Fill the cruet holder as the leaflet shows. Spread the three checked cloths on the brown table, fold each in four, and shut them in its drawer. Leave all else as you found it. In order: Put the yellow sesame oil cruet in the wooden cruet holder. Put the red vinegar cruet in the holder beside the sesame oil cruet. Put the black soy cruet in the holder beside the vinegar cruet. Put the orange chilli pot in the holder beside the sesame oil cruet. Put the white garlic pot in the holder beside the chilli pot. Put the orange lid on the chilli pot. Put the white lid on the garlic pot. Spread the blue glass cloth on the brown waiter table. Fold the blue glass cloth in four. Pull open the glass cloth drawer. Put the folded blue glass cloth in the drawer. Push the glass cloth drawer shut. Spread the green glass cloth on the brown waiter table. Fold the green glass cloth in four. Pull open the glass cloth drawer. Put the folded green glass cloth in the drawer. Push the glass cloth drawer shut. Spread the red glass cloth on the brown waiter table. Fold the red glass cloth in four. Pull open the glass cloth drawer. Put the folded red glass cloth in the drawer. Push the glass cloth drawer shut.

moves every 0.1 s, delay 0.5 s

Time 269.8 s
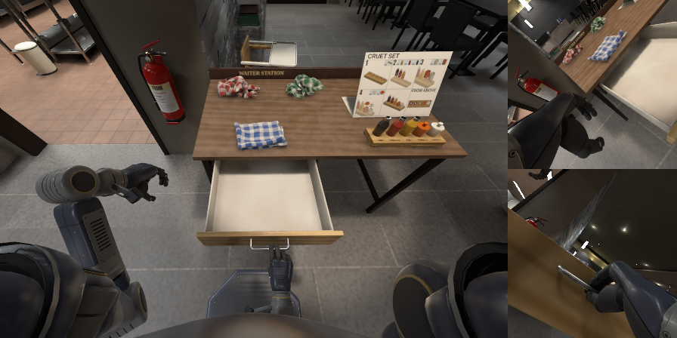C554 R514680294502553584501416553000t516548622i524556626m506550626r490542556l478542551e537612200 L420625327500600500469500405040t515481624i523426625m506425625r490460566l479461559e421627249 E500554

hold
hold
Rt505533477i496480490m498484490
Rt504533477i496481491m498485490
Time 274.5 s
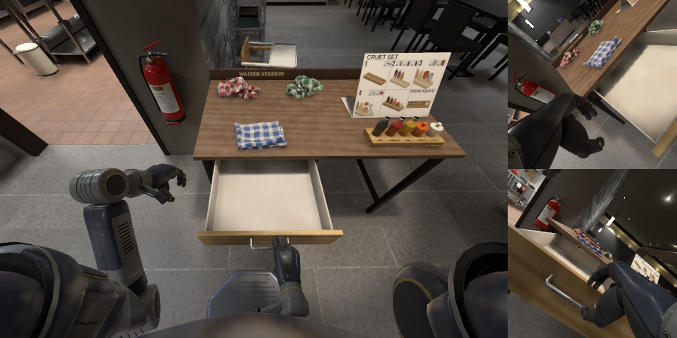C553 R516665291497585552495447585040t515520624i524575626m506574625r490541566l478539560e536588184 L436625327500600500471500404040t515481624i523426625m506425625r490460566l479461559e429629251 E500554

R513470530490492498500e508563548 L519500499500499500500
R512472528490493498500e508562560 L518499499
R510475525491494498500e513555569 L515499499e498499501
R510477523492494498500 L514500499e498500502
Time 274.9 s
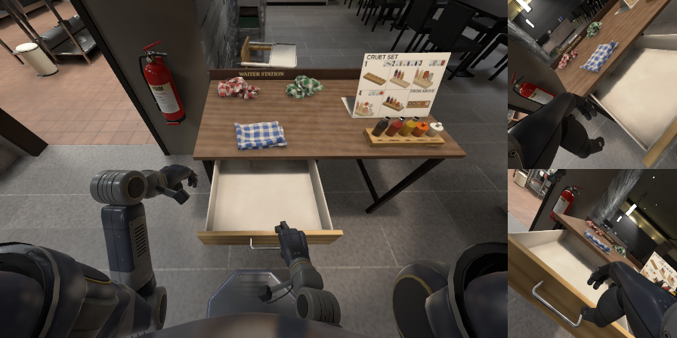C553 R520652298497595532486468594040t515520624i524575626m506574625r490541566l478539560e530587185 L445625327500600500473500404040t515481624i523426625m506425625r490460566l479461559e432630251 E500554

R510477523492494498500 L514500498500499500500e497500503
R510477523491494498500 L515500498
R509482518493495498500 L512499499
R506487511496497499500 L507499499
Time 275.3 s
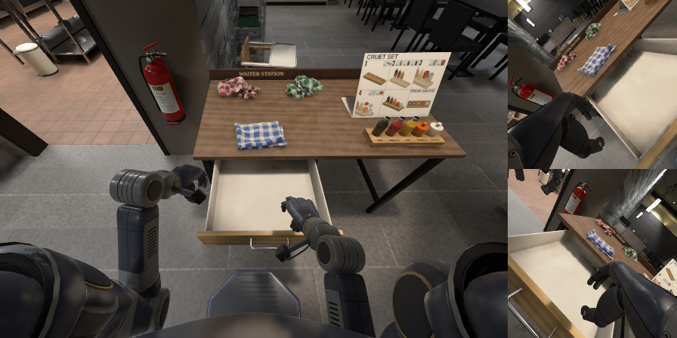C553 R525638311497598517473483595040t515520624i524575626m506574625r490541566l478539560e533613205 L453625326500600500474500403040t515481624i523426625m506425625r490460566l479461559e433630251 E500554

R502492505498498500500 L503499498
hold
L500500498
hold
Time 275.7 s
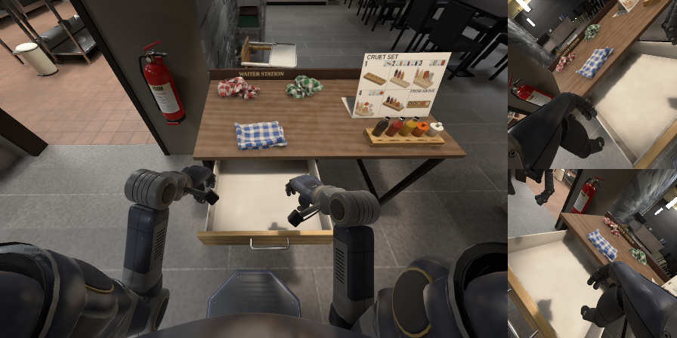C553 R530628321499600504465495593040t515520624i524575626m506574625r490541566l478539560e546630239 L460625326500600500475500403040t515481624i523426625m506425625r490460566l479461559e432629252 E500554

R501500499
hold
B506498500
B519493500
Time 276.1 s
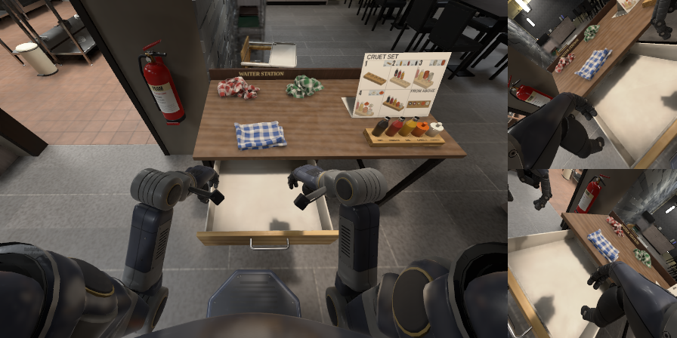C553 R531625324500600500461500592040t515520624i524575626m506574625r490541566l478539560e551630251 L462625325500600500475500403040t515481624i523426625m506425625r490460566l479461559e431629253 E500554

B533488500
B542485499
R502503506499500500500 B546483499
B543484499
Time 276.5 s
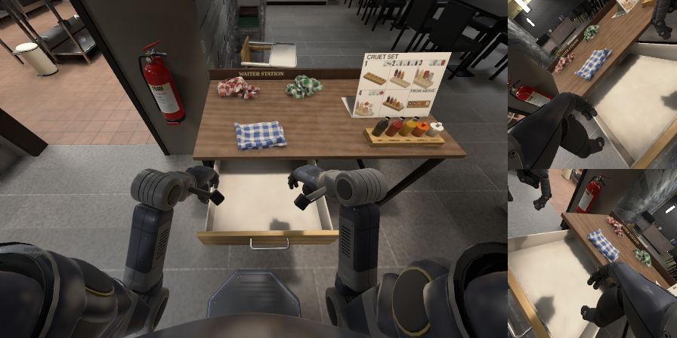C553 R531625324500600500461500592040t515520624i524575626m506574625r490541566l478539560e551630251 L462625325500600500475500403040t515481624i523426625m506425625r490460566l479461559e431629253 E500554

R500499497 B534488500
B520493500
hold
hold
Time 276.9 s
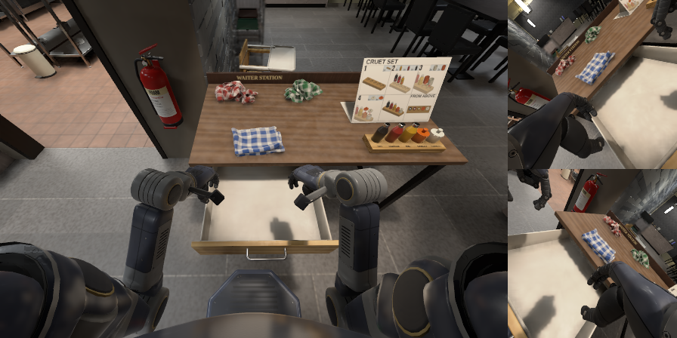C553 R532624325500600501461499592040t515520624i524575626m506574625r490541566l478539560e552630252 L462625326500600500475500403040t515481624i523426625m506425625r490460566l479461559e431629254 E500554

hold
hold
hold
hold
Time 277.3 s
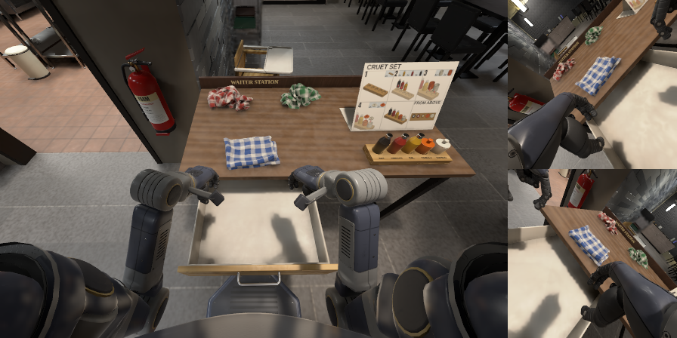C554 R531625323500600499461500592040t515520624i524575626m506574625r490541566l478539560e550630248 L461625324500600499475499403040t515481624i523426625m506425625r490460566l479461559e431629250 E500554

hold
hold
hold
hold
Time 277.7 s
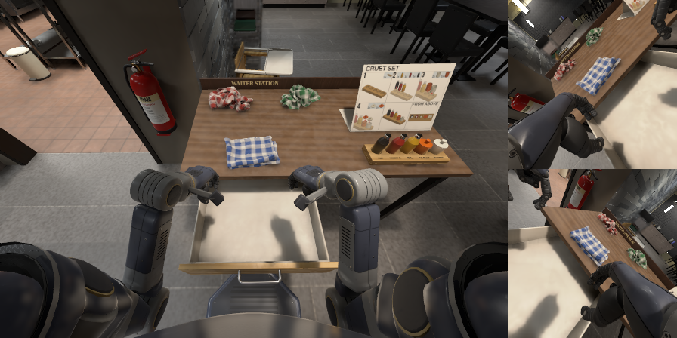C553 R532624325500600500461500592040t515520624i524575626m506574625r490541566l478539560e552630252 L462625326500600500475500403040t515481624i523426625m506425625r490460566l479461559e432629254 E500554

R498501506t500497500i500503500m500503500 L502501506t500503500i500497500m500497500
R496503514500499500500 L503503513
R493506524500498500500 L505506522500501500500t500502500
R490507532500497500500 L507508529
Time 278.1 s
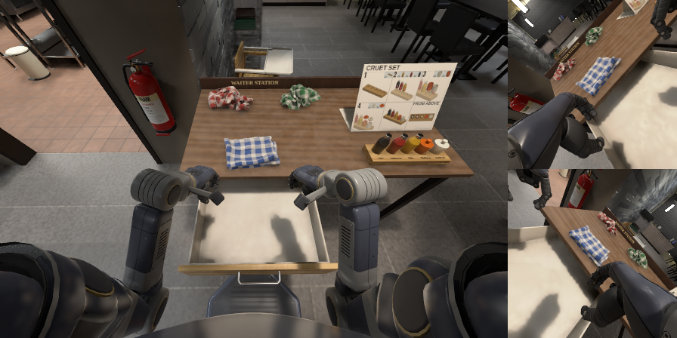C553 R531625324500600500461500592040t515520624i524575626m506574625r490541566l478539560e551630251 L461625325500600500475500403040t515481624i523426625m506425625r490460566l479461559e431629253 E500554

R488508538500497500500 L508509535
R487509542501497500500 L509509539501501500500
R486510543501496500500 L510509541
R486510543501496500500 L510510540501501500500e490486532
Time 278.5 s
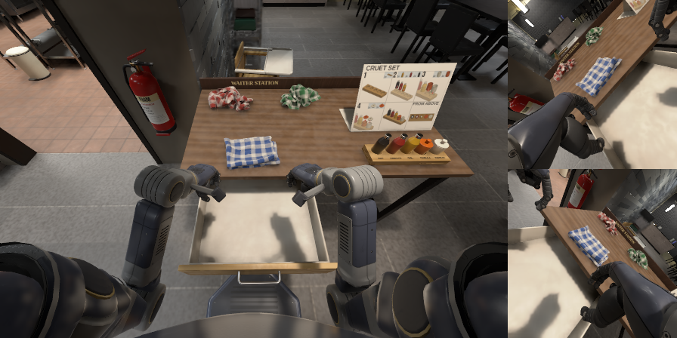C553 R531625328500600500461500592044t515518624i524577626m506577625r490541566l478539560e553630254 L462625328500600500475500403045t515483624i523424625m506423625r490460566l479461559e428629256 E500554

R487509543501497501500 L510510540501502499500
R487510543501497501500 L509510540
R487511542501497500500 L509512537
R487514539501497500500 L509516534501501500500
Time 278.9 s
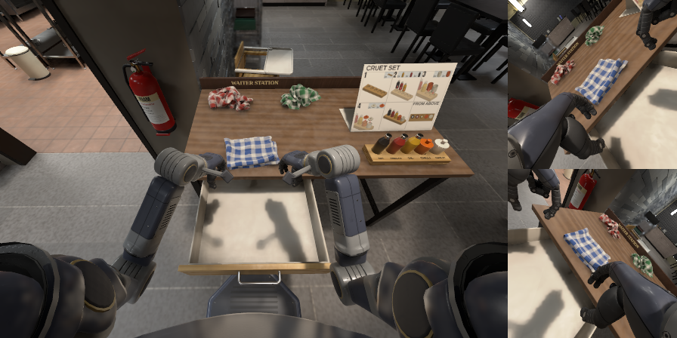C553 R526629341500600499457501590046t514517624i524578626m506577625r490541566l478539560e557628266 L465629341500600499474499404046t515484624i523423625m506423625r490460566l479461559e420624269 E500554

R489521531 L508524526
R491529522501499500500 L507530518
R493532512 L505531509
R495531506 L504529504e503503497
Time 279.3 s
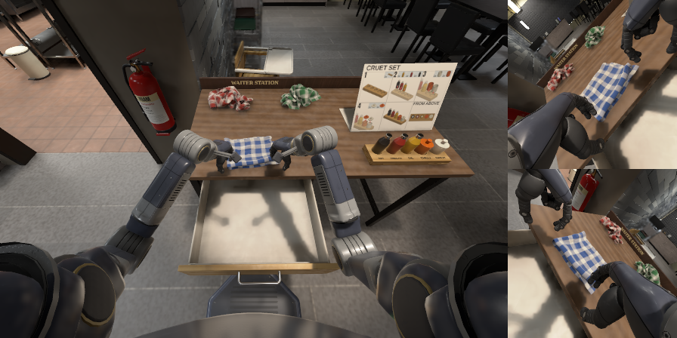C553 R520634363500600499452501588046t514517624i524578626m506577625r490541566l478539560e560622281 L470634361500600499471499404046t515484624i523423625m506423625r490460566l479461559e418618283 E500554

R497524502 L503522501
R498515500 L502514500
R499507499 L501507499
L500502499
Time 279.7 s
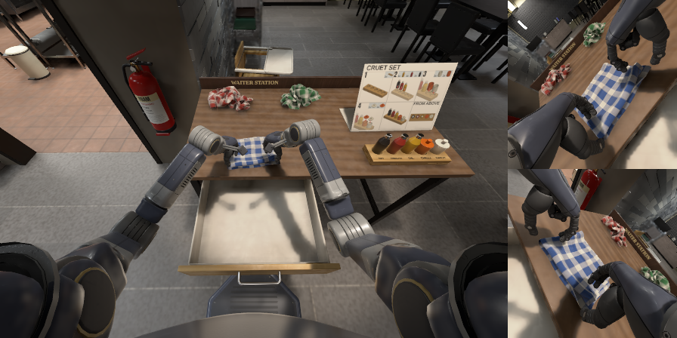C553 R515642377500600499449501586046t514517624i524578626m506577625r490541566l478539560e558618289 L474642373500600499470499404046t515484624i523423625m506423625r490460566l479461559e420615289 E500554

hold
hold
hold
hold
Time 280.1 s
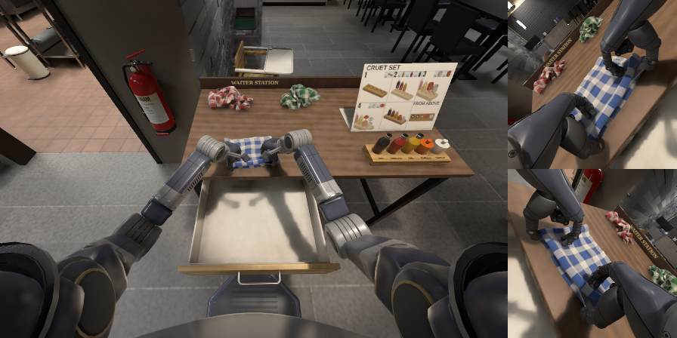C553 R513653380500600500449501586046t514517624i524578626m506577625r490541566l478539560e557619288 L476653375500600500470500404046t515484624i523423625m506423625r490460566l479461559e422616288 E500554

R500501499 L500500499
R500503499 L500502499
R500503499 L500504499
R500503499 L500504499
R500503499 L500503499
R500504499 L500504499
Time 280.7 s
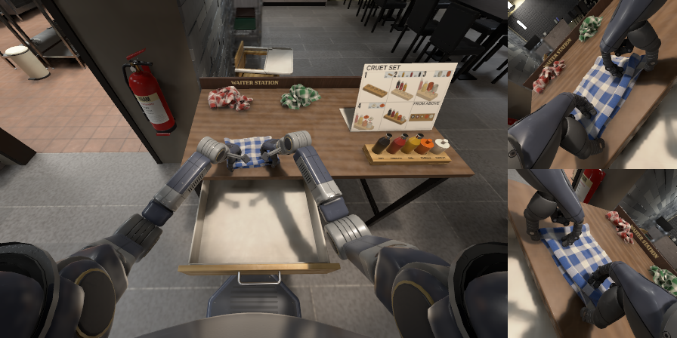C553 R513655380500600500449500586046t514517624i524578626m506577625r490541566l478539560e557619288 L476655375500600500470500404046t515484624i523423625m506423625r490460566l479461559e422616288 E500554

Ri500500499
Li501499500
Rm500501500
Lm500499501
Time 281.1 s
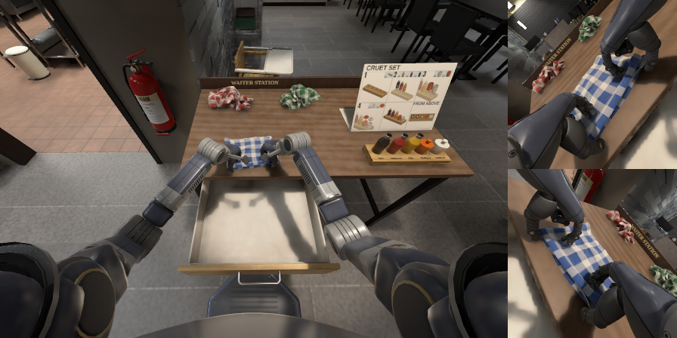C553 R513656380500600500449500586045t514517624i524577626m506577625r490541566l478539560e557619288 L476656376500600501470501405045t515484624i523423625m506423625r490460566l479461559e422617288 E500554

Rt501504500i500497501m500497501 Lt500495500i500503501m500503501
R500503499t501505500i500496501m500496501 L500503499i500504500m500504500
R500503500t500505500i500496500 L501504500t500495500i500505500m500505500
R500503500t500504500i500495500m500495500 L501504500t500496500i500506500m500505500
R500503500t500504500i500495500m500495500 L501504500t500496500m500505500
R500503500i500495500m500495500 Lt500496500i500505500m500505500
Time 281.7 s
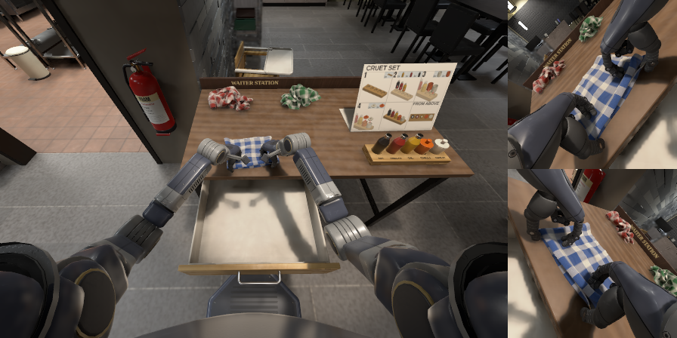C553 R513656381500600501449499586045t514517624i524577625m506576625r490541566l478539560e557619288 L476656376500600501470501404045t515484624i524424625m507424625r490460566l479461559e422617288 E500554

R500504500t500504500i500494500m500495500 L500505499t500496500i500506500m500505500
R499504499t500504500i499494500m500495500 L500505500t500495500m500505500
R499504499t500504500i499494500m500495500 Lt500495500i500506500m500505500
R500504500t500504500i500494500m500495500 L500505499t500495500i500506500m500505500
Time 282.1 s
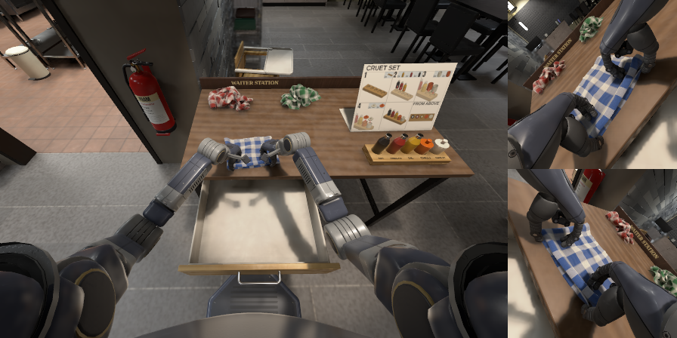C553 R513656381500600501449499586036t515522624i524573625m506572625r490541566l478539560e556619289 L476656377501600501470502404035t515478624i524428625m507428625r490460566l479461559e422617288 E500554

R500505500t500504500i500493500m500495500 L500505499t499495500i500507500m500505500
R500505499t500505500i500493499m500495500 L500506500t499494500i500507500m500506500
R500505499t499505500m500495500 L500506500t499494499i500503499m500506499
R500505500t499506500i499498500m500494500 L500506499t499494499m500506499
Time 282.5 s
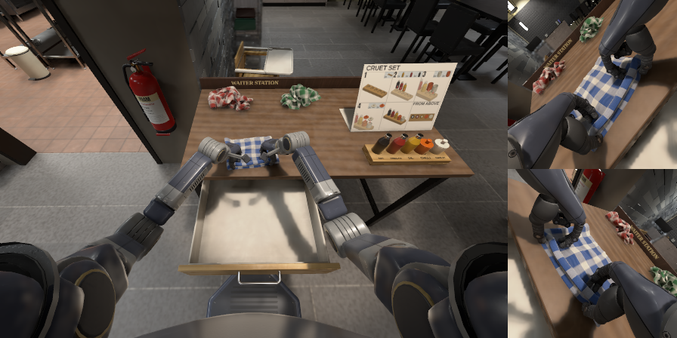C553 R512656382500600501449499586026t515526624i524568626m506567625r490541566l478539560e556618290 L476656378501600502470502404026t515474625i524433626m507433625r490460566l479461559e422616289 E500554

R500504500t499506500i499500500m500495500 L500505499t499495500m499506500
R500504500t499508499m500494500 L500505500
Rt499509499m500494500 L500505500t499494500m499500500
Rt499503499m500496500 Lt499496498m500502499
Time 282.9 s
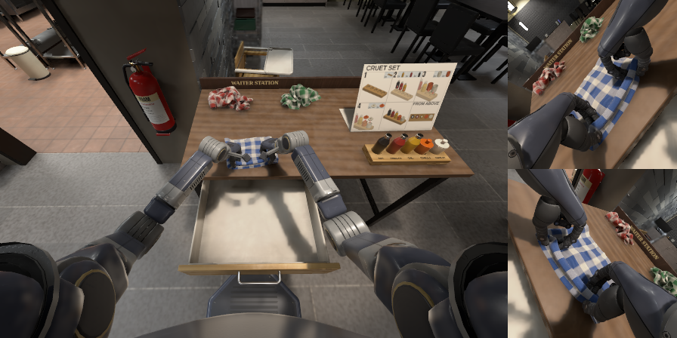C553 R512656383500600501449499586017t516530625i524562626m506561626r490541566l478539560e556618290 L477656379501600502470502404015t516468625i524438626m507439626r490460566l479461559e423616290 E500554

R501505499499500500500t501516495i499492498m499493497r500500499l501500499 Lt501482494i499506499m500508497r500499498l500500499
Rt503529488i498485495m498488493r500500497l501500497 Lt503471487i498513495m499515493r500500497l500500497
R501504499t504536482i497482493m498484490 Lt504465482i497517493m499518491r500500497l501500497
Rt504532483r500500497l501500497 Li497515494r500500497l501499497
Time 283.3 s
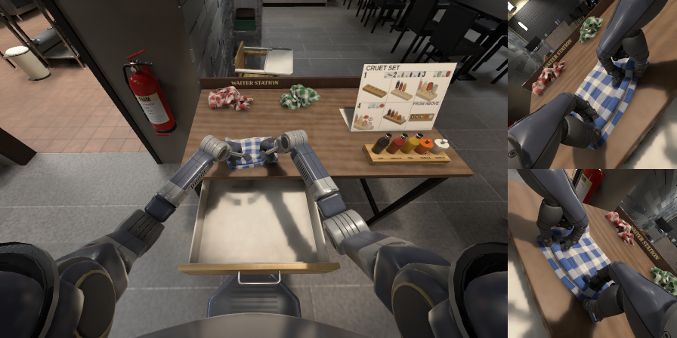C553 R511656384500600501449499586011t516533626i523561626m507556626r490541566l478539560e556617292 L477656380501600501470501405008t516465625i524440625m506444626r490460566l479461559e423615291 E500554

Rr500500497 Lm500516491r500500497
Rl501500498 Lr500500497l500499498
Rr500500497l500500498 Lr500500497l500500498
Rl500500498 Ll500500498
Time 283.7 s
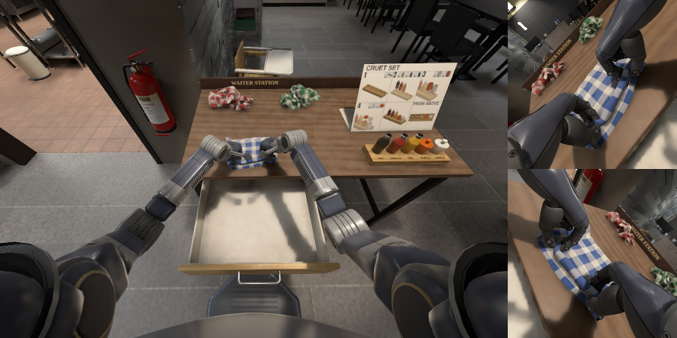C553 R511656384500600501449499586000t516540624i523557625m505552625r490541565l479539558e556617292 L477656380501600501470501405000t517459624i524442625m506446625r490460564l479461558e423615292 E500554

Rr500501497l500500498 Lr500499497l500499498
Rl500501498 L498504499l500499498
R502501499r500501498 L498502499
R502499499r500501498l500501499 L498499499r500499499l500499499
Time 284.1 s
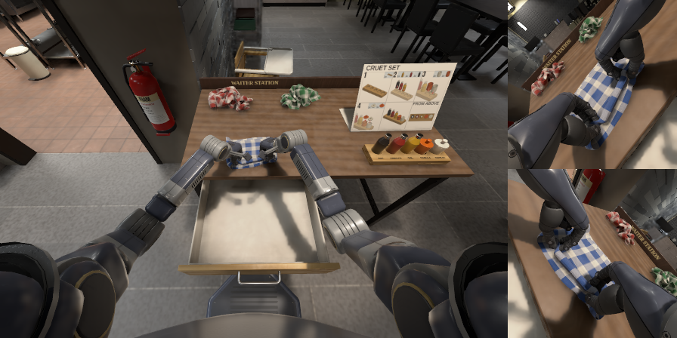C553 R511656384500600500449500586000t516543623i522556625m507552625r490540561l479539555e555617292 L477656380501600501470501405000t517459624i523443624m506446625r490460561l479460555e423615292 E500554

R502494499l500501499 L498495499
R501489499r500501499 L498490499r499499499
R501485499r499501499l500501499 L499485499r499499499
R501484499l500501500 L500484499499500500500
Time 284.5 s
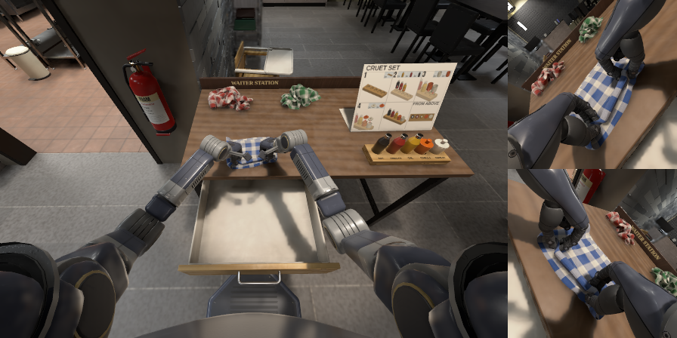C553 R511656384500600500449500586000t517543623i522556625m507552625r490541558l479540552e555617292 L477656380501600501470501405000t518459624i523443625m506446625r490459557l479459552e423615292 E500554

R500485499 L500486499r500499499
R500487499 L500487499
R500490499 L500490499500500501500
R500493499 L500493499
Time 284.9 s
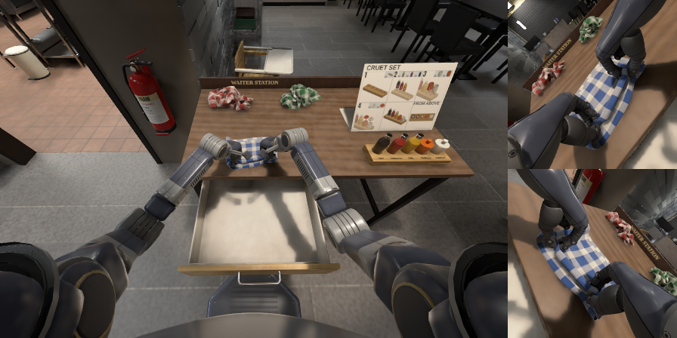C553 R511654383500600500449500586000t516543623i522556624m507552625r490542556l478541551e556617291 L477654379500600500470500405000t518458624i523443625m507447625r490458556l478458551e423615291 E500554

R500496499 L500496499
hold
hold
hold
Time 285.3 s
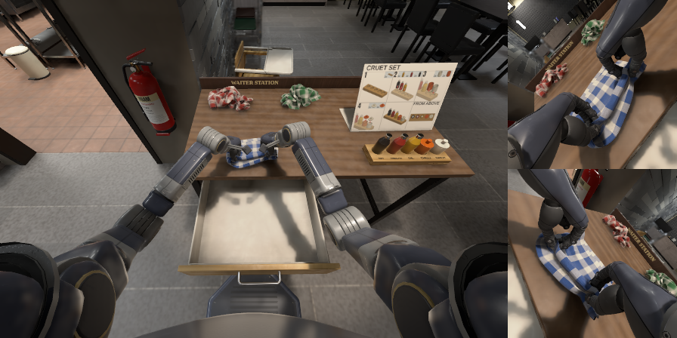C553 R511648383500600500449500586000t516543623i522556624m507552625r489543556l478542551e556616293 L477648379500600499470499405000t518458624i523443625m507447625r490457556l478458551e422613293 E500554

hold
R500496497 L499496498
R499492496 L499492497
R498487494 L498487495
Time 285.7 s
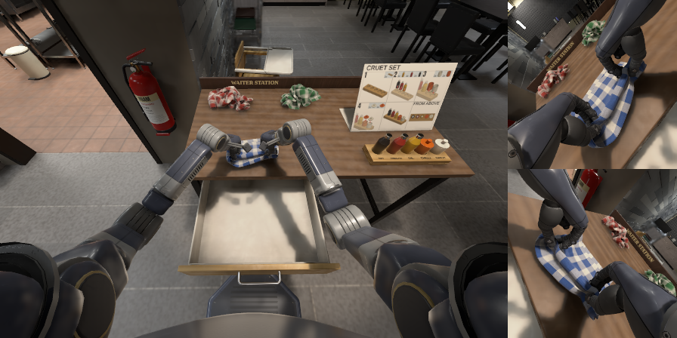C553 R511646383500600500449500586000t516543623i522556624m507552625r489543556l478542551e556615293 L477646379499600499470499405000t518458624i523443625m507447625r490457556l478458551e422612294 E500554

R497483493500501500500 L496484494500501500500
R496480492 L496480493500502500500
R496478491499501500500 L496478492
R496477491499502500500 L495477492500501500500e492493504
R496477490500502500500 L495478492500502499500
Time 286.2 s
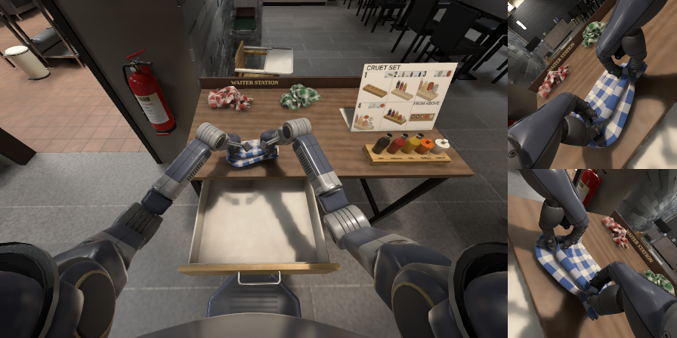C553 R511644382500600500449500586000t516543623i522556624m507552625r489543556l478542551e556615293 L476644378499600499470499405000t518458624i523443625m507447625r490457556l478458551e422612294 E500554

R495478489 L495479492
R495480489500501500500 L495480491500501500500
R495482488 L495481489500502500500
R494484486500501500500 L494483487
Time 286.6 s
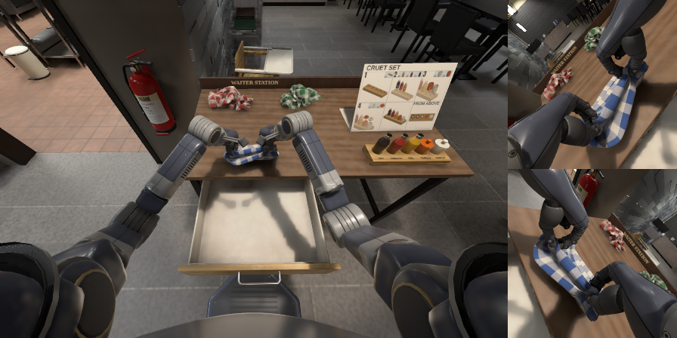C553 R509635379500600499451501587000t516543623i522556624m507552625r489543556l478542551e556615294 L475635376499600499468499405000t518458624i523443625m507447625r490457556l478458551e420611294 E500554

R493486484500502500500 L493486486500501500500
R493488482 L492488485500502500500
R492491481500501500500 L492491483
R492493480500501500500 L492493481500501500500
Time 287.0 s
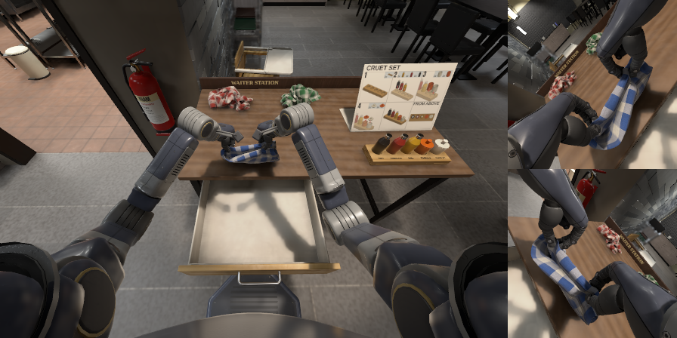C553 R507626375500600500453500588000t516543623i522555624m507552625r489543556l478542551e555614295 L472626372500600500466500406000t518458624i523443625m507447625r490457556l478458551e417609295 E500554

R492495479500502500500 L491495480500502500500
R491496478 L491496479
R491498478499501500500 L491498479499502501500
R492500479499501500500 L491500480
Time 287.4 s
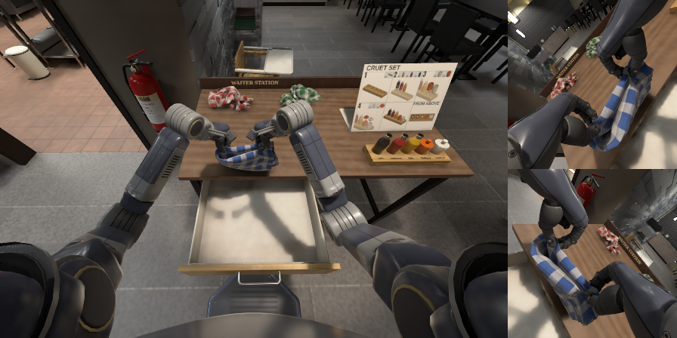C553 R504620368500600500454500589000t516543623i522555624m507552625r489543556l478542551e554614295 L469620366500600500464500407000t518458624i523443625m507447625r490457556l478458551e415610293 E500554

R492502481500501500500 L492503482500501500500e496507485
R494505483500502500500 L494506484500502500500e497507484
R495508485 L495509487
R495510487 L496511489
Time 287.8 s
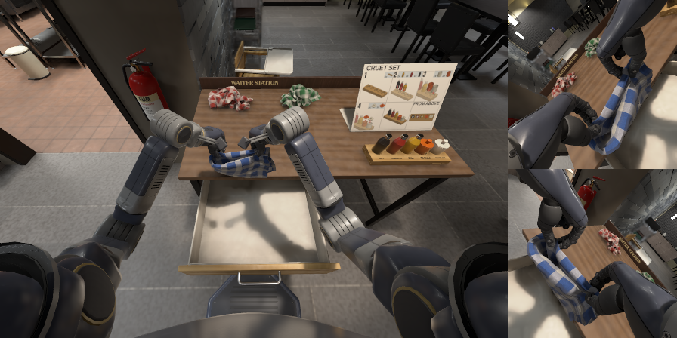C553 R500618359500600500457500590000t516543623i522555624m507552625r489543556l478542551e553616292 L465618358501600500462501408000t518458624i523443625m507447625r490457556l478458551e413613288 E500554

R497513490 L497514491
R498516492 L498516493
R499519494 L499519495
R500522496 L500521496
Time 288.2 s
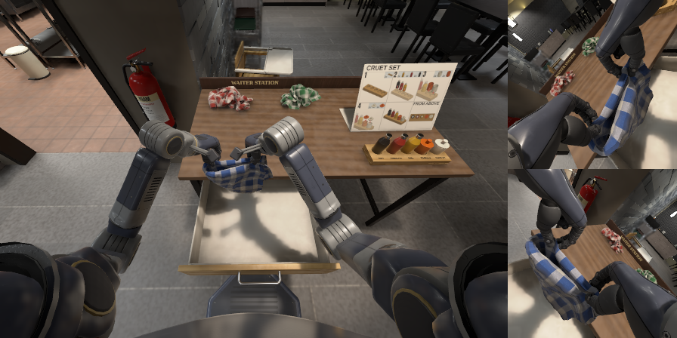C553 R496620351500600500459500591000t516543623i522555624m507552625r489543556l478542551e551619289 L461620351500600500459500409000t518458624i523443625m507447625r490457556l478458551e412616281 E500554

R500523498 L500522497
R501523498 L500523498
R501524498 L500523498
R500524498 L500522498
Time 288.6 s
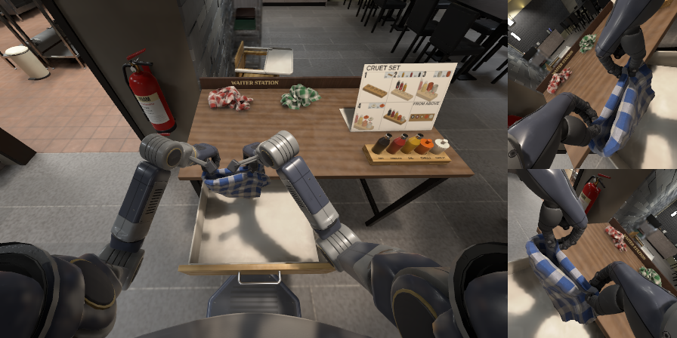C553 R495627347500600499459500591000t516543623i522555624m507552625r489543556l478542551e551622283 L460627348500600500459500409000t518458624i523443625m507447625r490457556l478458551e414621273 E500554

R500520498 L501520498
R501517498 L501517498
R501512499 L500512499
R500507499 L500507499
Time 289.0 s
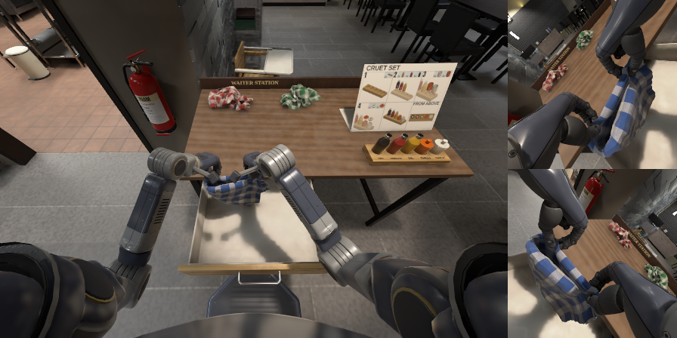C553 R495636347500600499459501591000t516543623i522555624m507552625r489543556l478542551e552625276 L460636347500600500459500409000t518458624i523443625m507447625r490457556l478458551e419625265 E500554

R500503499
L500500499
hold
hold
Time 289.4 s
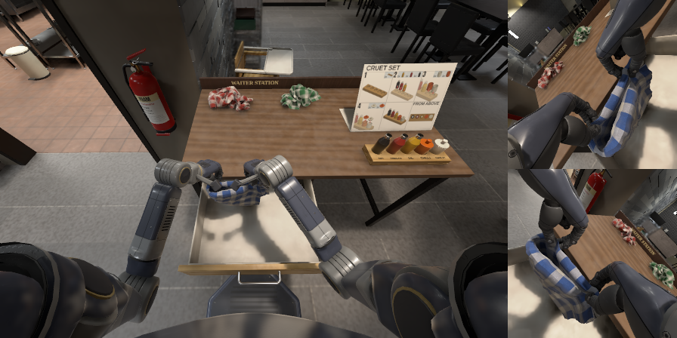C553 R495646346500600499459501591000t516543623i522555624m507552625r489543556l478542551e552627270 L460646347500600500459500409000t518458624i523443625m507447625r490457556l478458551e425628258 E500554

hold
hold
Le507502500
Le514503499
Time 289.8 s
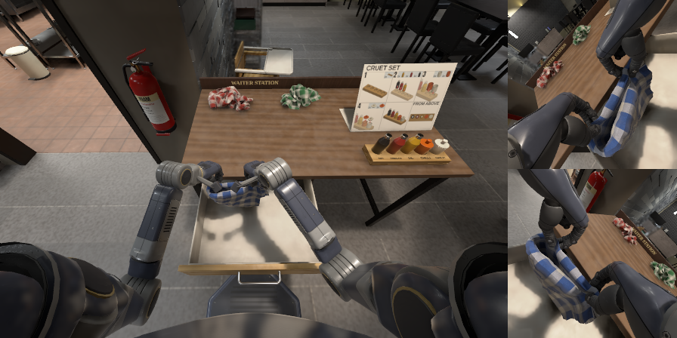C553 R495647346500600499459501591000t516543623i522555624m507552625r489543556l478542551e552628269 L460647347500600500459500409000t518458624i523443625m507447625r490457556l478458551e426628257 E500554

L501499499e515503499
Le513502499
Le511501499
Le510501500
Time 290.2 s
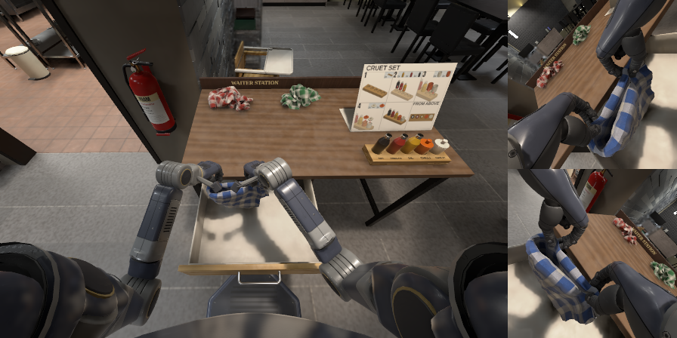C553 R495647346500600499459501591000t516543623i522555624m507552625r489543556l478542551e552628269 L460647347500600500459500409000t518458624i523443625m507447625r490457556l478458551e426628257 E500554

hold
R501500498 L501501498e507501499
R501502497 L500503497
R500506495 L501506495
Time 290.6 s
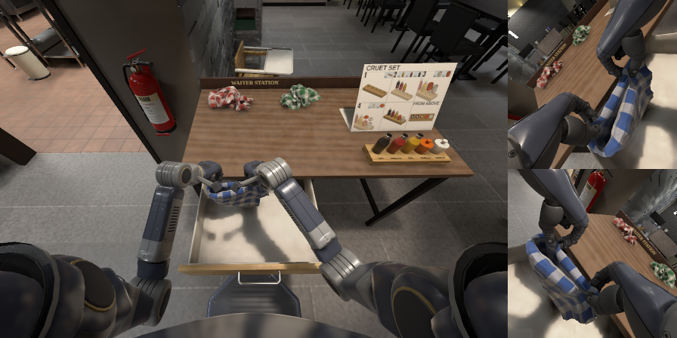C553 R494647346500600499459500591000t516543623i522555624m507552625r489543556l478542551e552628269 L460647347500600500459500409000t518458624i523443625m507447625r490457556l478458551e432629256 E500554

R500509493501501500500 L500509493
R501512491 L500512491
R501514489 L500513489
R501514487 L501514488500501499500
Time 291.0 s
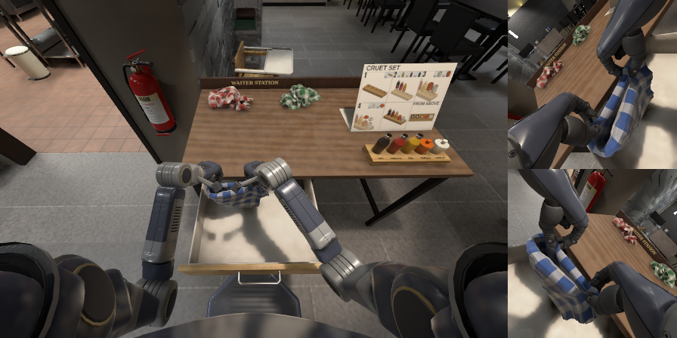C553 R495648346500600499459501591000t516543623i522555624m507552625r489543556l478542551e552628268 L460648346500600500459500409000t518458624i523443625m507447625r490457556l478458551e436630255 E500554

R500513486 L501514487
R500513486 L500513486
R500513486 L500512485
R500513486 L500513485
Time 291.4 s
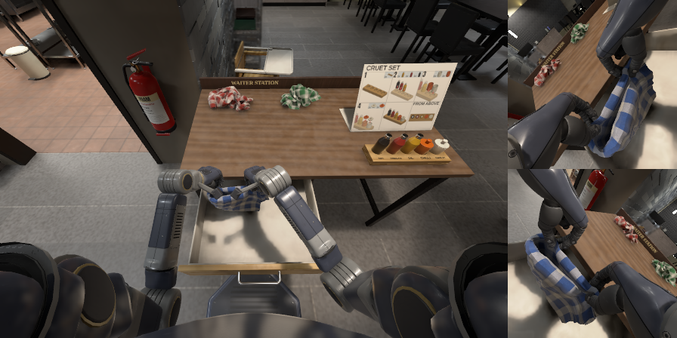C553 R495652343500600500460500591000t516543623i522555624m507552625r489543556l478542551e552629264 L460652343500600500460500409000t518458624i523443625m507447625r490457556l478458551e439630251 E500554

R501513486 L500513486
R501513486 L500513486
R500513486 L500513486
R500513486 L500513486
